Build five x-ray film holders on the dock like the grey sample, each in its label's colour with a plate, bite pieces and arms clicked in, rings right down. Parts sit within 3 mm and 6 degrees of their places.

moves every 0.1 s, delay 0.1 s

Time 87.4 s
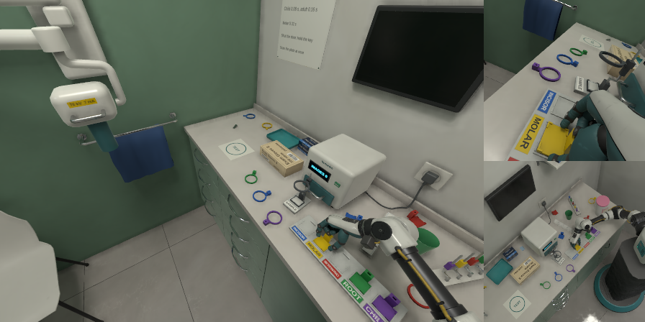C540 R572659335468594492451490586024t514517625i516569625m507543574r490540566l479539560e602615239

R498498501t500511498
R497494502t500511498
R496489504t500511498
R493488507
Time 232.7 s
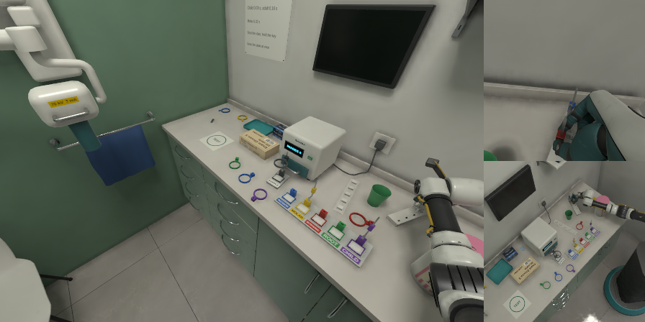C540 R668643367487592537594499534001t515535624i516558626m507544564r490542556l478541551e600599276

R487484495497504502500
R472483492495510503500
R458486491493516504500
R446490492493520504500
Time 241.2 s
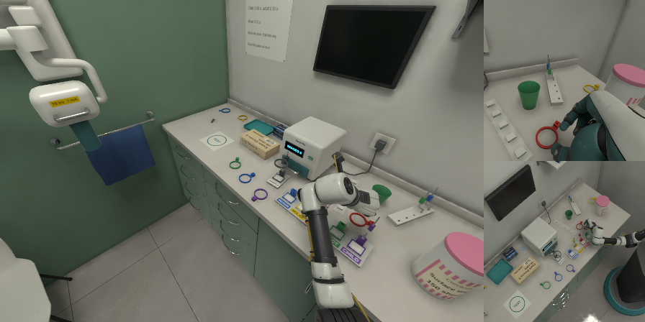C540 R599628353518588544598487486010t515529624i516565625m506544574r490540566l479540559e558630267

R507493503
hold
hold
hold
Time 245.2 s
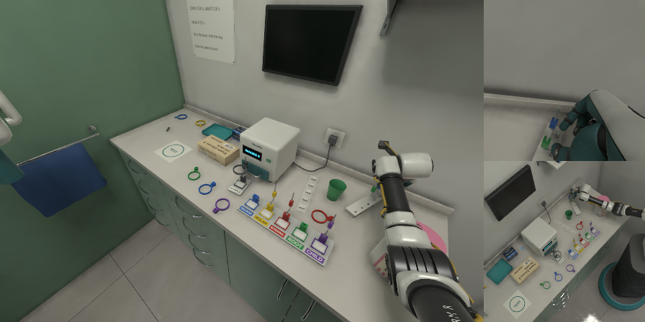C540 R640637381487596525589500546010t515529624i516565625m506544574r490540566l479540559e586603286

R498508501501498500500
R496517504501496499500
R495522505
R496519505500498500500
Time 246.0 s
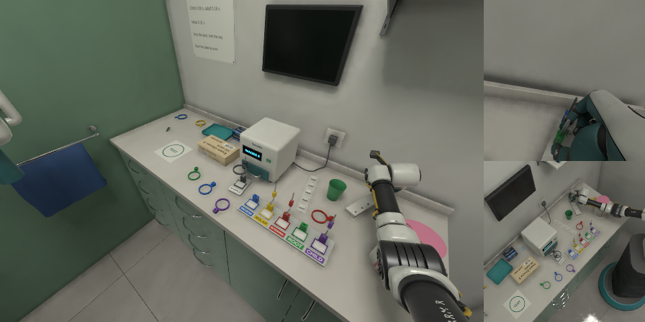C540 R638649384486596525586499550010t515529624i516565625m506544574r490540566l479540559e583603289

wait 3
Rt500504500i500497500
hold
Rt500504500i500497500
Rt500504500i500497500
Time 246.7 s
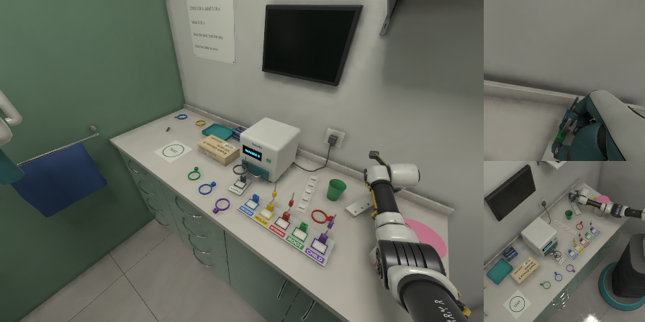C540 R638649384486596525587499550005t515533624i516562625m506544574r490540566l479540559e583603289

Rt500504500i500497500
Rt500504500i500496500
Rt500502499i500498499
R499498498t500506498i501494498m500500498r500500498l500500499
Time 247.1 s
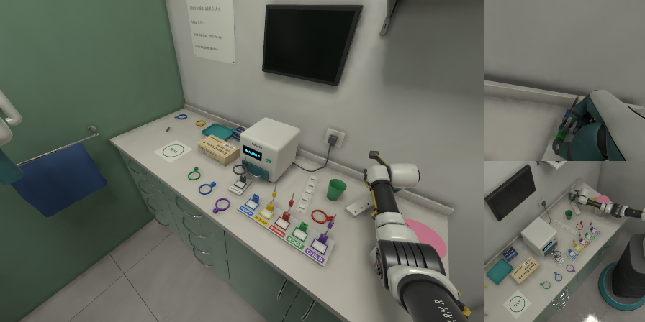C540 R638649385486596525587499550002t515535625i516560626m506544574r490540566l479540559e583603289

Rt501510496i502490496m500500497r500500497l500500497
hold
R499495499t501510497m500500497r500500497l501500498
R499490499m500500497r500500497l501501498
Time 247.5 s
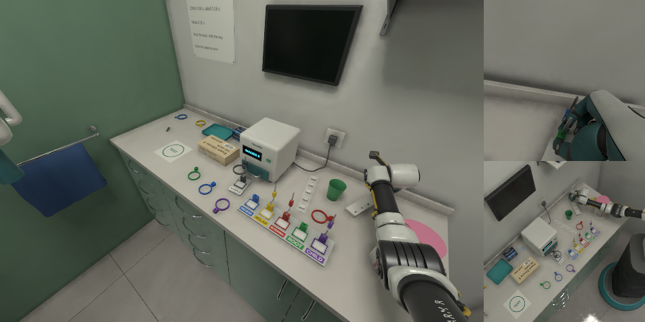C540 R638649384486596525587499550001t515536624i516559625m506544571r491540563l479540556e583603289

R498485500m500500497l500500498
R498482499m500500497r500500497l500500498
R498484499
Rm500500497r499500497l500501498
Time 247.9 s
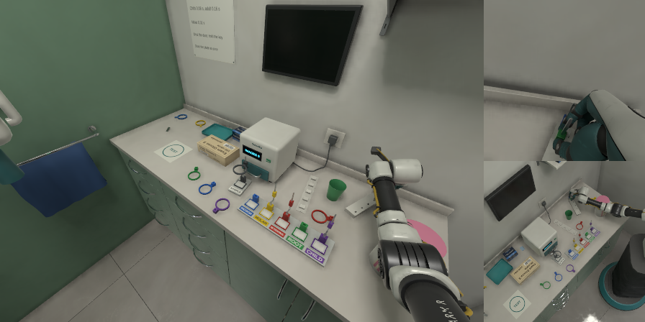C540 R638643385487596525587499550001t515536624i516559625m506544568r491540560l479540554e584602289

hold
Rm500500497r500501498l500501498
hold
R498496499m500501497r500501499l500501499
R495490499500501500500
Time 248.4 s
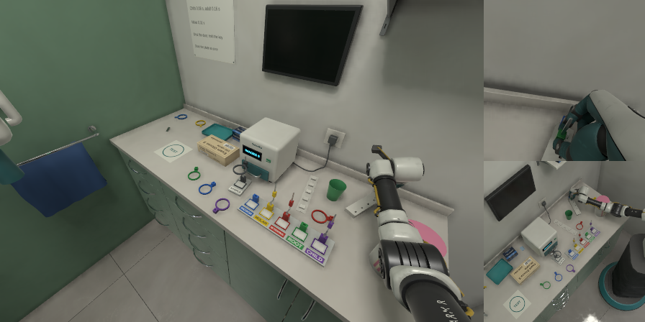C540 R638643385486596525587499550001t515536624i516559625m506545564r490541557l478541552e584602289

R489483499499503500500
R478478497496508500500t501510497r500502499
R468477495494513501500
R461478492494516501500
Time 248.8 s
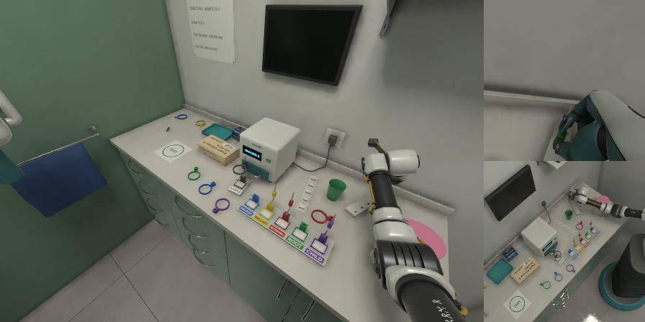C540 R632637384488597523590501543001t515536624i516559625m506545562r490542556l478542551e582603290

R459481491495518500500
R460483490496519499500
R460483490497519499500
R459484490498519499500
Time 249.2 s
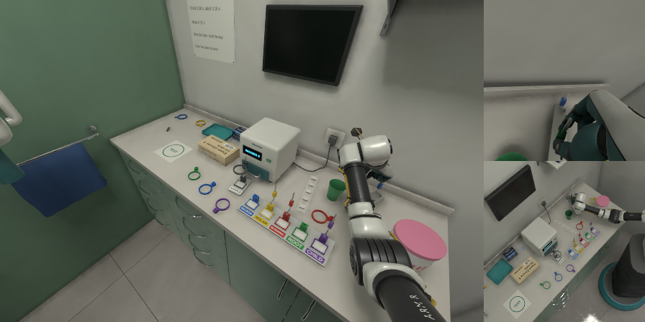C540 R615629380494598519599503515001t515536624i516559625m506545562r490543556l478542551e569606294

R459485491499518499500
R463487494500515499500
R470490496500511499500
R482494498499506499500
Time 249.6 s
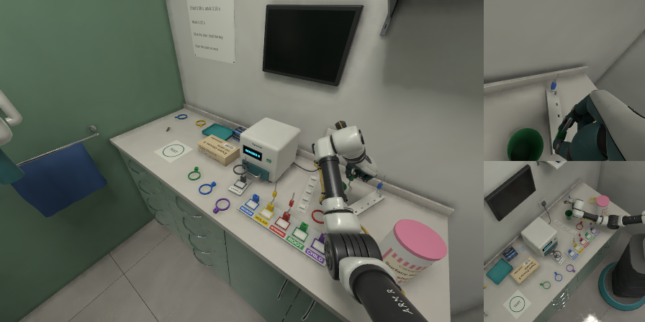C540 R601624378500598520600501494001t515536624i516559625m506545562r490543556l478542551e557607297

hold
hold
hold
R499497499
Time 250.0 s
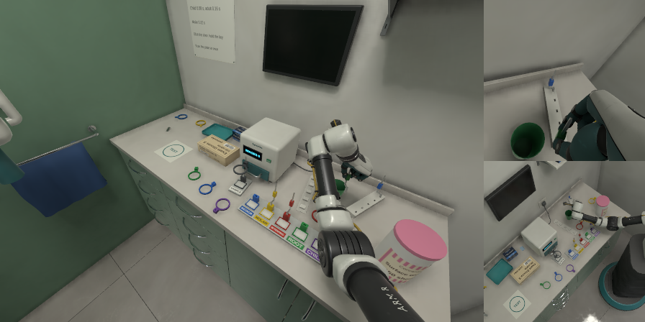C540 R599624378501598519600501492001t515536624i516559625m506545562r490543556l478542551e556606298

hold
hold
hold
hold
B496500500
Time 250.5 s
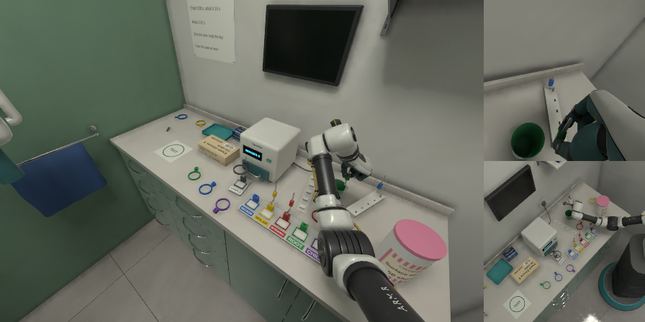C540 R599624378501598519600501492001t515536624i516559625m506545562r490543556l478542551e556606298

B484501500
B468503500
R498494492 B456504501
B453505501
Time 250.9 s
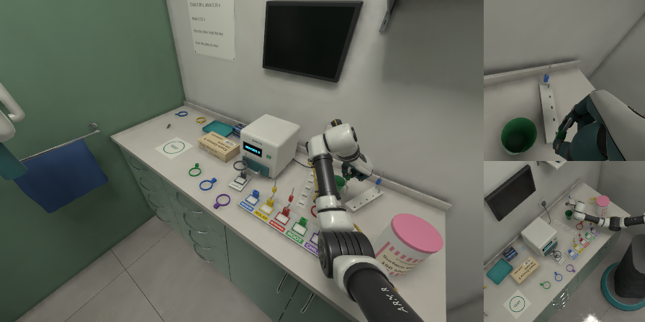C540 R599624376501598518600501492001t515536624i516559625m506545562r490543556l478542551e556607294

R498496496501500500500 B458504500
B471503500
hold
hold
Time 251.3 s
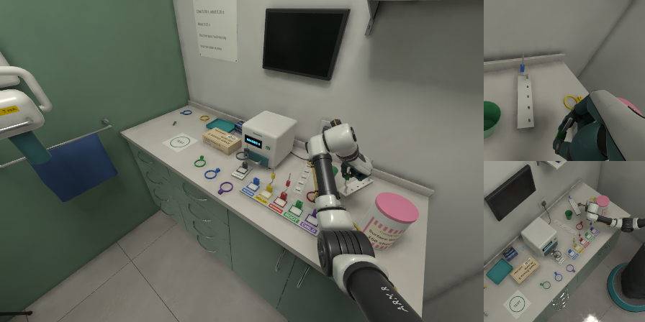C539 R599623380501598520600501492001t515536624i516559625m506545562r490543556l478542551e556606303

hold
hold
Rt502510497
hold
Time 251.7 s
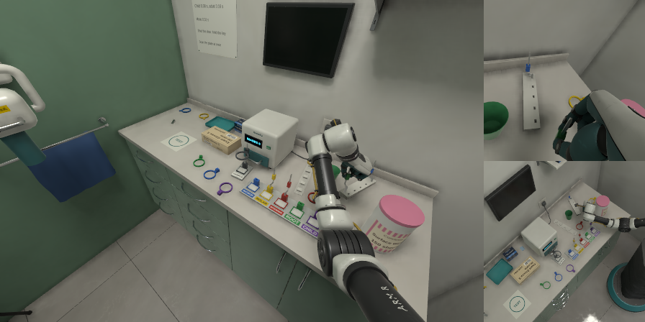C540 R599624377501598519600501492001t515536624i516559625m506545562r490543556l478542551e555606296

hold
hold
hold
hold
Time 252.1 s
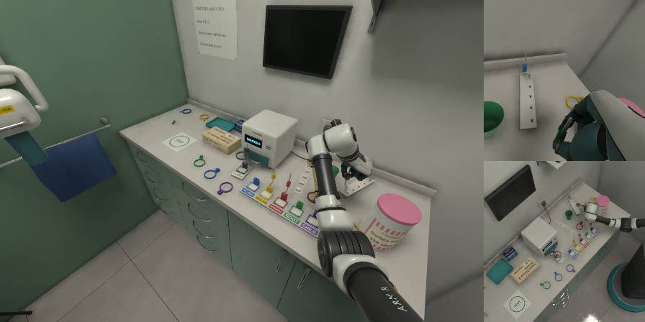C540 R599624378501598519600501492001t516536624i516559625m506545562r490543556l478542551e556606298

R498498499
R493497498501503500500
R486497498502506499500
R477498500503509499500
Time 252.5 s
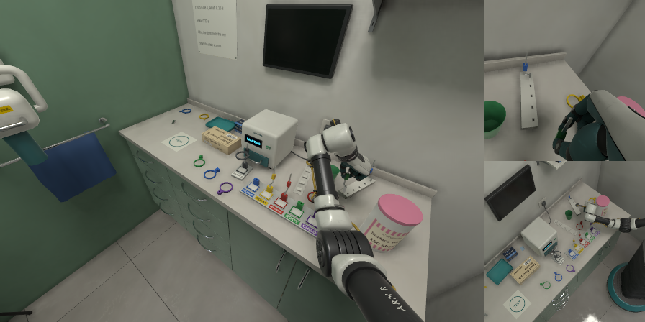C540 R597624378502598520599501488001t516536624i516559625m506545562r490543556l478542551e553606298

R470499501503511499500
R464499501504514499500
R462500500505516499500
R460501498504517498500
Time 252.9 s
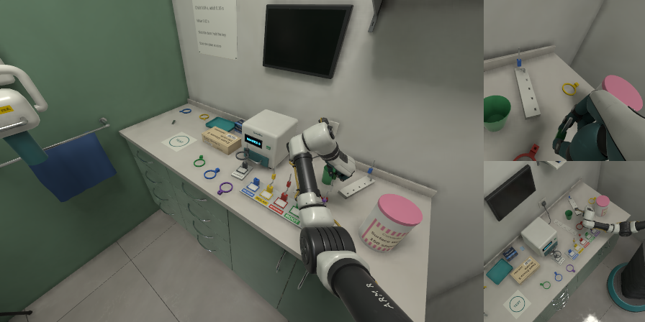C540 R583624379507597525595501469001t516536624i516559625m506545562r490543556l478542551e543604300

R459503496503517498500
R460508493502517498500
R463512491502517498500
R471517490502514498500
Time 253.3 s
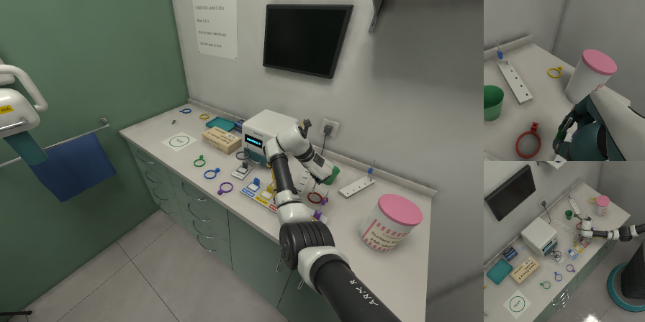C540 R568628377517595525585499447001t516536624i516559625m506545562r490543556l478542551e532601301

R479520491503511498500
R489519492502507499500
R494514495501504499500
R498507498
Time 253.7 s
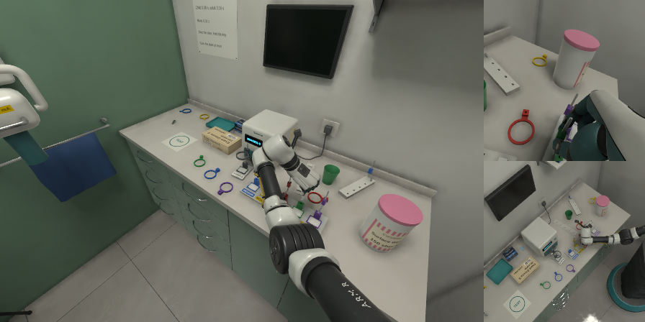C540 R562636374522594526578499437001t516536624i516559625m506545562r490543556l478542551e529603299

hold
R499498499
hold
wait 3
R499499498
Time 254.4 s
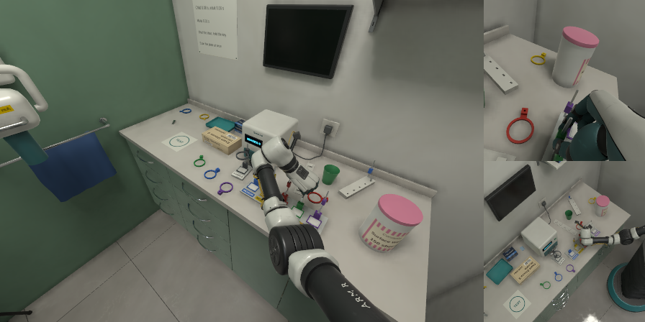C540 R562636374522594526578499437001t516536624i516559625m506545562r490543556l478542551e529603299

hold
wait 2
R499499499501500500500
R499502499501501500500
R499504498501501500500
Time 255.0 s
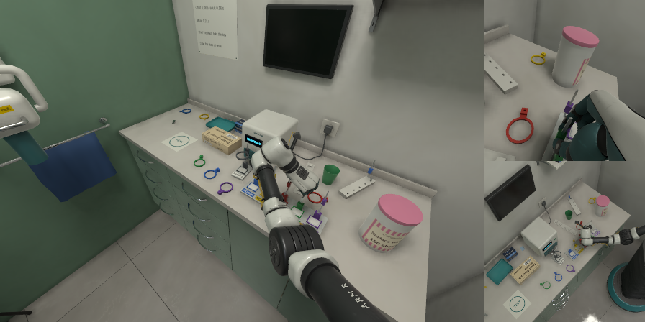C540 R562637374522594526578499437001t516536624i516559625m506545562r490543556l478542551e529603299

R500504498
R500504499
R499504499
R499504499
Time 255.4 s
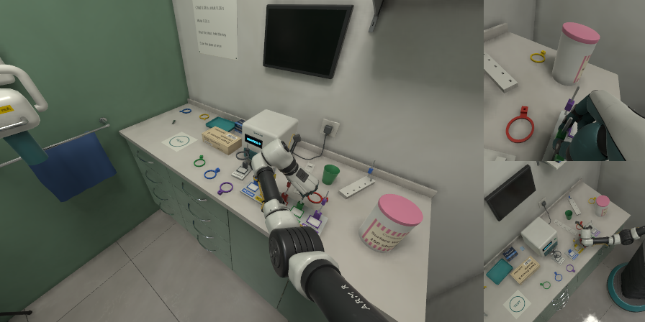C540 R562639374522594527577500436001t516536624i516559625m506545562r490543556l478542551e529604298

R499504499
R499502499
hold
hold
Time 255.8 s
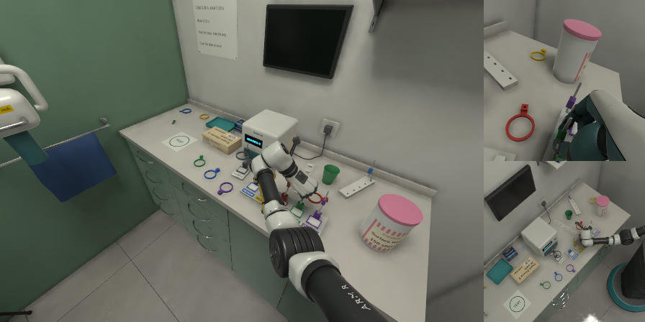C540 R562641374522594527577500436001t516536624i516559625m506545562r490543556l478542551e529604298

R499501498t501514495i501488496m500499501
R499503498t503523491i503479492r499500501
R498505498t504528487i505474488r499500500
R498508498t503528487i505473488
R498511498
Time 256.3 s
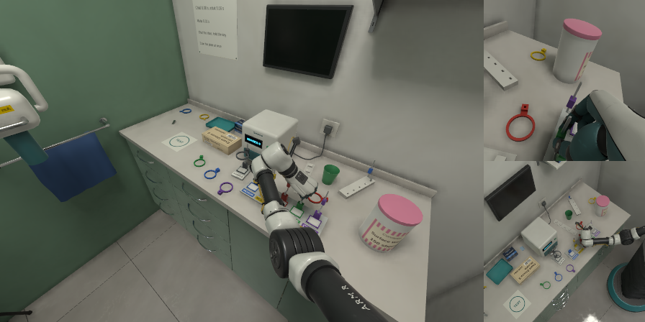C540 R563642374523593527577500436000t517538624i516559625m506544563r490542556l478542551e529604298

R497512497i505473487m500501500
R497508497
R498505497
R498504498
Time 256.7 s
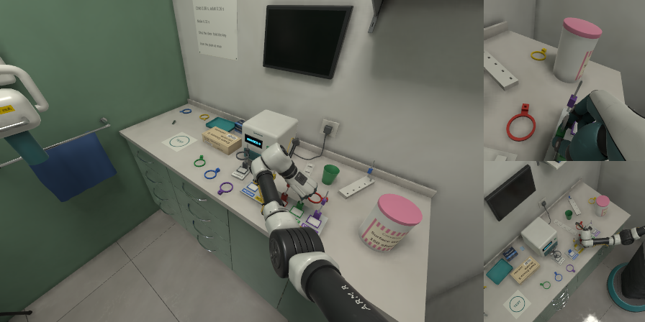C540 R563643375523593528577500436000t518538623i517559625m506545563r490542556l478542551e529604299

hold
hold
R499498499500500500500
hold
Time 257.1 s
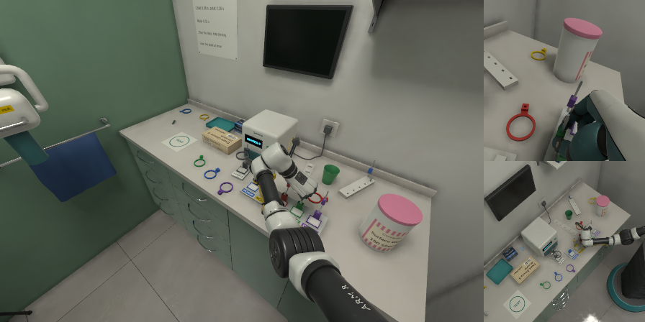C540 R563642374523593527577500436000t517538624i517559625m506545563r490542556l478542551e529604299

hold
hold
R499498499
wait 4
Rt502515495i502485495
Rt501500500i500499500
Rt500498500i500502500
Rt500496500i500504500
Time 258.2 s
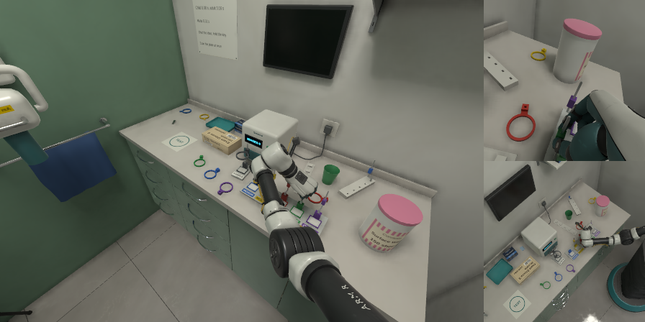C540 R563642374523593527577500436002t517536624i516561625m506545563r490542556l478542551e529604298

Rt500490500i500509500m500500502r500499502l500499501
Rt499489500i499509500m500498506r500499504l501498505
Rt499493500i499504500m500500506l500499503
Ri499500500m500500506r500499506l501498503
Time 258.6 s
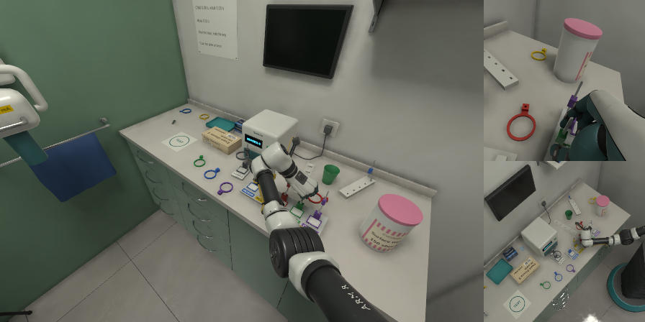C540 R563642374523593527577500436017t516525624i516570625m506544568r490541560l478540555e529604298

R498496496m500500502l501498503
R495492493500500501500m500500502r500499505
R493482491499496502500m500500502r500500502
R492470488499489503500r500500502l500500501
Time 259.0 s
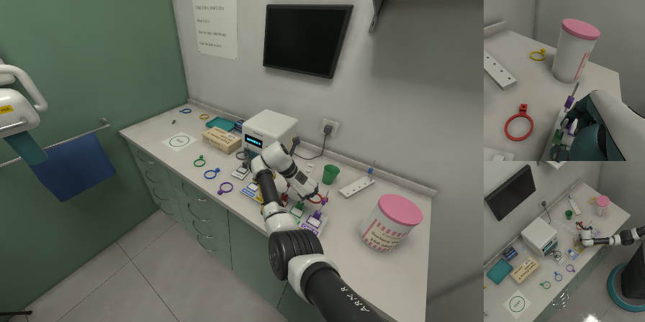C540 R561639372521594527578501438017t515525624i515569625m506544571r490540565l479538558e528606296

R495464487498481504500m500500502r500500501
R502466487496475505500m500500502l500501501
R510470492496470505500
R516475497496468504500l500501501
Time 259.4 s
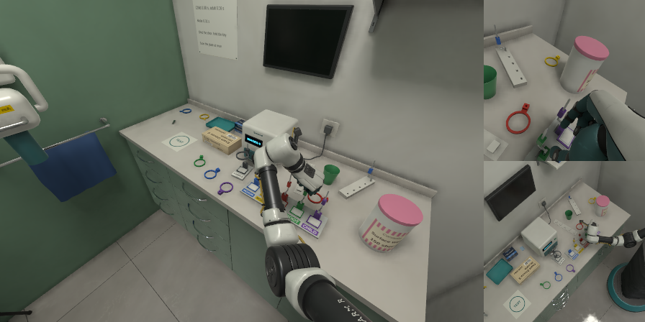C540 R562626368505596528594505467017t515525624i515569625m506544574r490540566l478539559e528612291

R520481503496468503500m500500501
R524486509497468502500
R526494514498467501500
R528502516500467500500
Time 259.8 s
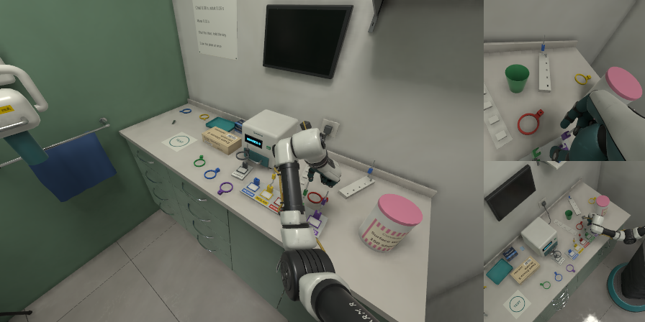C540 R569620371491597523599508507016t515525624i515569625m506544574r490540566l478539559e535614291

R528511516501467499500
R527519515501467499500
R523527512502468499500
R520531510502468499500
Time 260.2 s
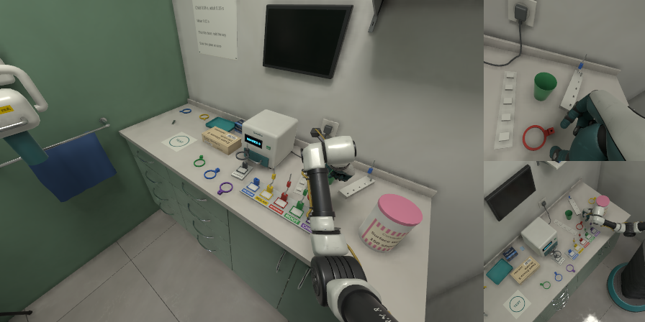C540 R580627377482597516585507552016t515525624i515569625m506544574r490540566l478539559e552617288

R518535508502468499500
R518537506503468499500
R517537505503471499500
R517533504504476499500
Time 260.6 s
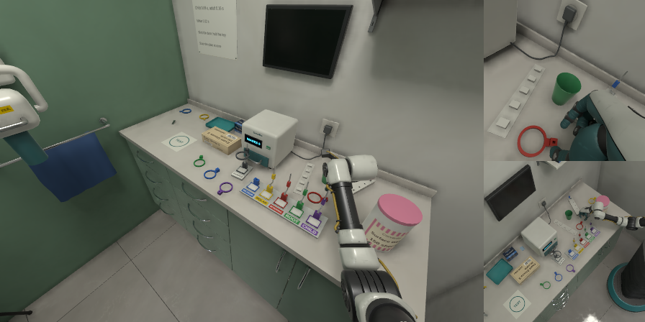C540 R589644381478597508549504587016t515525624i515569625m506544574r490540566l478539559e570619280

R513527503503483500500
R508522502502490500500
R504514501502495500500
hold
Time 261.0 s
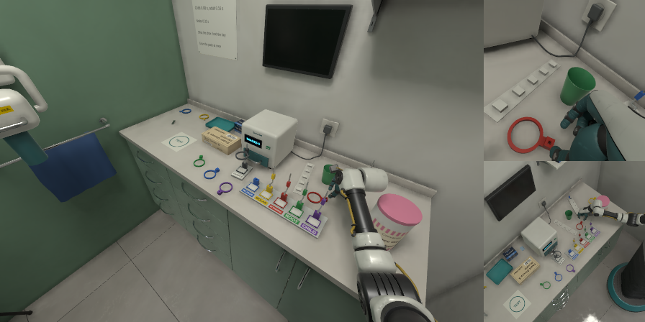C540 R593653383477597507533501594016t515525624i515569625m506544574r490540566l478539560e574617279

hold
hold
hold
R495506499
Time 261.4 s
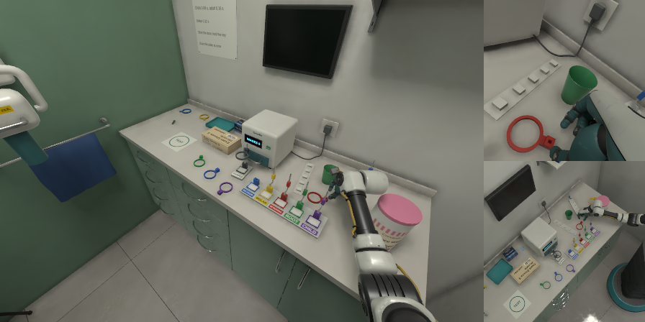C540 R593654383476597508532500595016t515525624i515569625m506544574r490540566l478539559e575617279

R492513500499501499500
R493517500
R497514500
R499511499
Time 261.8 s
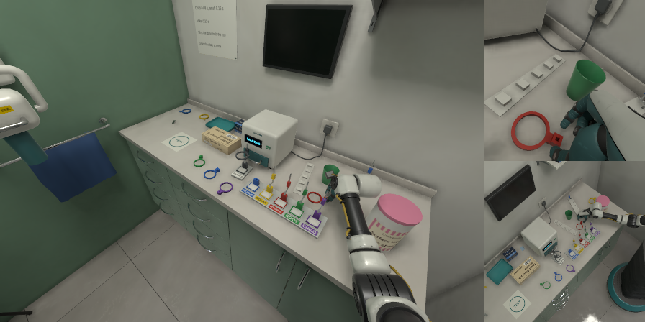C540 R592659383477597507533501594016t515525624i515569625m506544574r490540566l478539560e572618279

R499508499
R499503499
hold
hold
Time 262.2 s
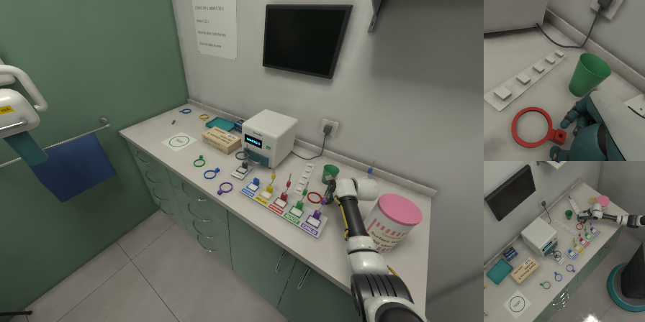C540 R592663383477597507533501594016t515525624i515569625m506544574r490540566l478539560e571619279

hold
Rt500504500i500496500
hold
Ri500495500
Rt500503500i500495500
Rt499503500i500495500
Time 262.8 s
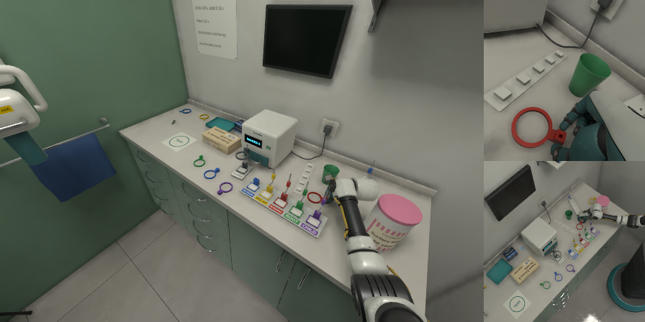C540 R592663383477597507533501594010t516529624i516564625m506544574r490540566l478539559e571619279

Rt499503500i500495500
Rt499503500i500495500
Rt500503500i500498500
Ri501496498m500500499
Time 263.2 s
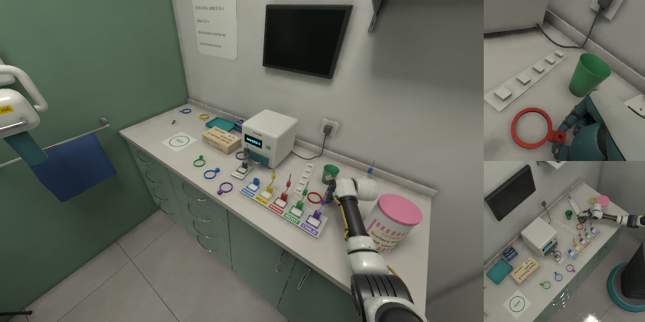C540 R592663383477597507533501594006t515531624i515560626m506544574r490540566l478539559e571619279

Rt501507498i501492497m500500497r500500497l501500498
Rt501511497i502489496
R499494499m500500497r500500497l501500497
R499489499i502489497m500500497r500500497
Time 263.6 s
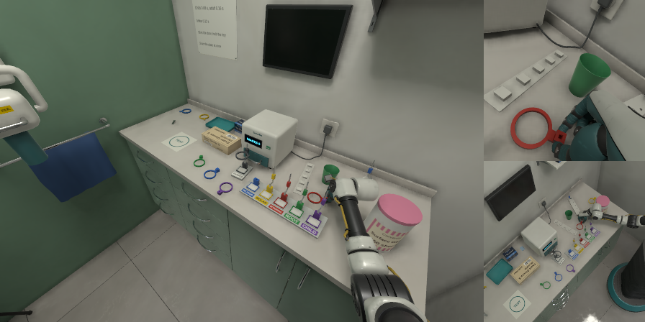C540 R592663383477597507533501594004t515532624i516558625m506544572r490540564l479539558e571619279

R499484499t501511497m500500497r500500497l501500498
R499484498m500500497r500500497l500500498
R499489499
Rm500500497r500501497l500500498
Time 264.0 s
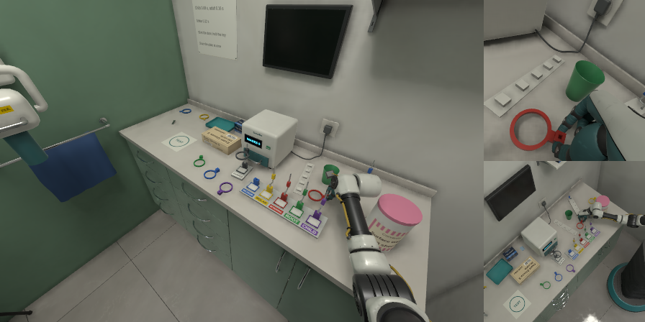C540 R592657383477597507533501594004t515532624i516558625m506544568r490540560l479540555e572618279

hold
Rt502511496m500500497r500501498l500501498
hold
R498494499501500500500m500500497r500501498l500501498
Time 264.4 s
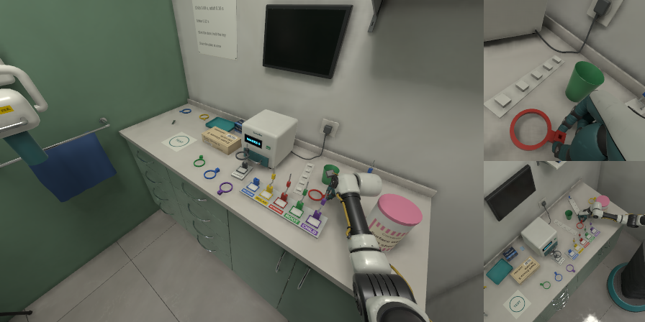C540 R592657383477597507533501594004t515532624i516558626m506544565r490541558l478540553e572618279

R496486500501499500500
R493477504501496501500
R489468509502491502500m500501500r499502499l500501500
R486461512502487502500
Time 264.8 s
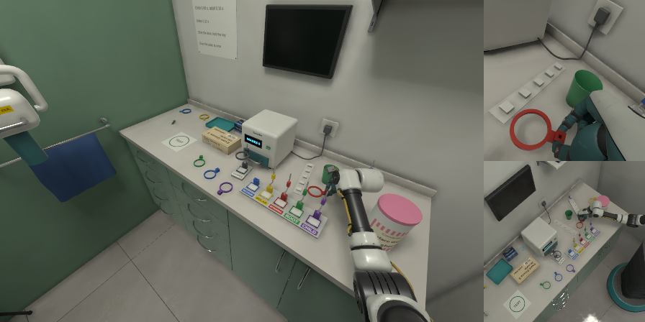C540 R589650385475597508527499596004t515532624i516558626m507545563r490542556l478541551e573616282

R483454514503484503500
R480451514503481504500
R478451512504479504500
R473454507504478503500
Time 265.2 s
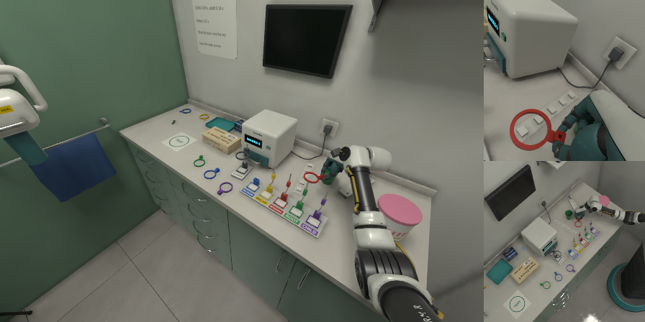C540 R582633390470595505505497600004t515532624i516558626m507545563r489543556l478542551e574610288

R466458502504476502500
R458466498503473500500
R454478494502472497500
R453489492501471495500
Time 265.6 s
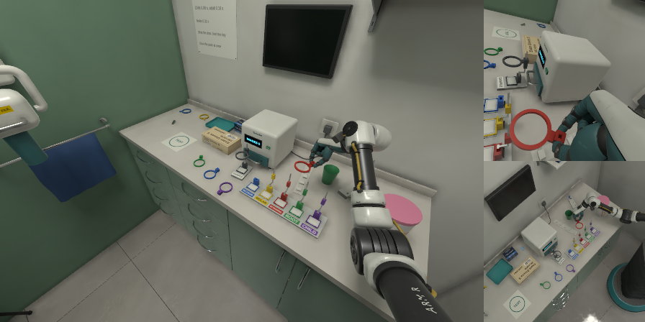C540 R568618391469595498470492595004t515532624i516558626m507545563r489543556l478542551e572602296

R456497492499471495500
R464503492498473495500
R473507493498477496500
R483510494498484497500
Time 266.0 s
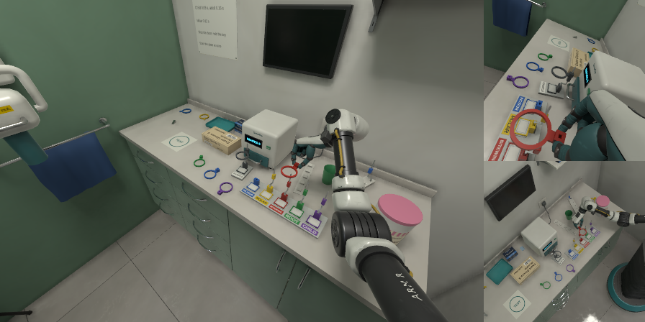C540 R552618388479597486434496575004t515532624i516558626m507545563r489543556l478542551e563596303

R490512496498490498500
R495510497499495499500
hold
hold
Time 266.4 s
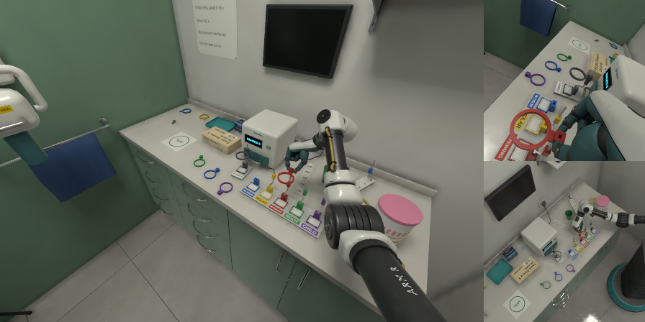C540 R549623386483597482425499566004t515532624i516558626m507545563r489543556l478542551e559593306

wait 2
R498499498
R498502498
R499504499
R499504499
